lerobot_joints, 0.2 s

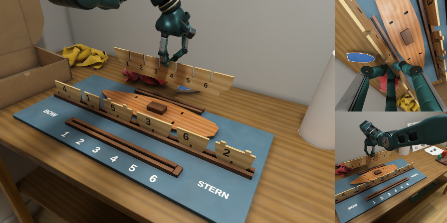R joints 5 53 43 -31 -78 -114, 664 -94 162, 1 9 -100, -38 92 8, 1, tips 0 -7 150, 11 6 152, -6 3 151. Torso joints 822. Camera 7 -351 452, 77 30 -56, 38 -92 3
{"j1.pos": 5.0, "j2.pos": 52.8, "j3.pos": 42.9, "j4.pos": -31.0, "j5.pos": -77.9, "j6.pos": -114.4, "grip.pos": 1, "thumb_x.pos": 0.0, "thumb_y.pos": -6.9, "thumb_z.pos": 150.4, "index_x.pos": 10.7, "index_y.pos": 6.2, "index_z.pos": 152.1, "middle_x.pos": -5.9, "middle_y.pos": 3.4, "middle_z.pos": 151.4, "t1.pos": 822.0}

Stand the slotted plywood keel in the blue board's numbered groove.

{"j1.pos": 5.0, "j2.pos": 53.1, "j3.pos": 40.1, "j4.pos": -31.3, "j5.pos": -75.7, "j6.pos": -113.0, "grip.pos": 15, "thumb_x.pos": 0.0, "thumb_y.pos": 11.8, "thumb_z.pos": 138.3, "index_x.pos": -19.5, "index_y.pos": -11.4, "index_z.pos": 128.4, "middle_x.pos": 21.0, "middle_y.pos": -11.9, "middle_z.pos": 128.3, "t1.pos": 846.0}
